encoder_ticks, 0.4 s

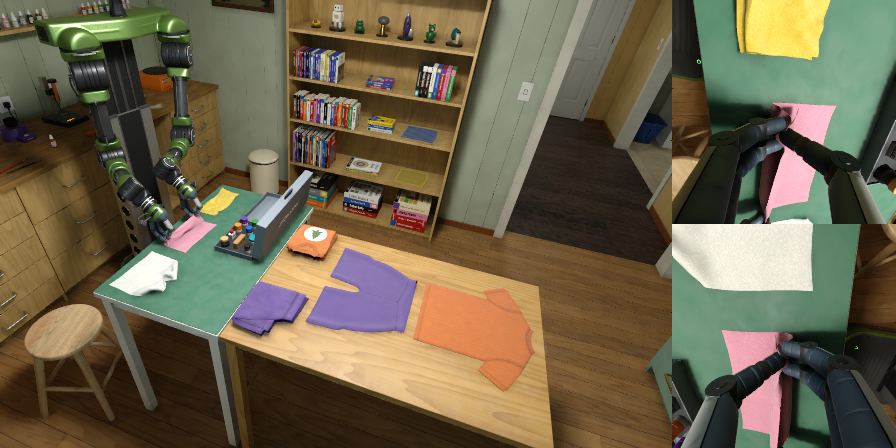R joints 25 -12 110 35 -56 135, 476 -328 837, 23 4 -97, -95 -20 -23, 0, tips 0 -6 142, 12 6 144, -12 5 144. L joints -56 15 82 -49 -75 -110, 464 -154 848, 22 4 -97, 96 17 23, 0, tips 0 4 141, 12 -7 144, -12 -7 144. Torso joints 658. Base. Camera 1686 -1157 1895, -37 72 -58, 87 49 6
2331,1914,3303,2441,1405,3582,0,0,-6,142,12,6,144,-12,5,144,1410,2214,2985,1490,1189,792,0,0,4,141,12,-7,144,-12,-7,144,658,0,0,2048

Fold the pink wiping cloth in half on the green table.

2318,1928,3277,2437,1423,3586,0,0,10,132,12,-9,137,-12,-9,138,1432,2228,2941,1490,1226,801,0,0,-11,133,12,5,138,-12,8,137,658,0,0,2048
